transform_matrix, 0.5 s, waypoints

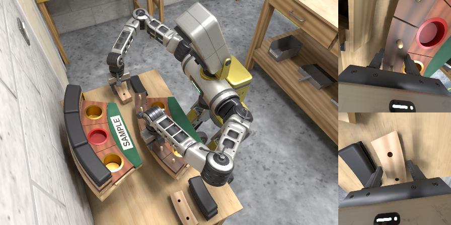R 381 -297 37, 0 0 -100, 100 0 0, 69. L 357 119 107, 0 0 -100, -99 -14 0, 54. Base. Camera 527 607 1052, -25 -53 -81, -90 43 0
right matrix: 0.005 1.000 0.000 0.381 1.000 -0.005 0.002 -0.297 0.002 0.000 -1.000 0.037; gripper: 0.069
left matrix: 0.136 -0.991 0.000 0.357 -0.991 -0.136 -0.004 0.119 0.004 0.000 -1.000 0.107; gripper: 0.054
base: 0.000 0.000 0.000

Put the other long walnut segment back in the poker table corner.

right matrix: 0.012 1.000 0.001 0.381 1.000 -0.012 0.004 -0.298 0.004 0.001 -1.000 0.037; gripper: 0.021
left matrix: 0.136 -0.991 0.001 0.357 -0.991 -0.136 -0.005 0.119 0.005 0.000 -1.000 0.106; gripper: 0.072
base: 0.001 0.000 -0.001
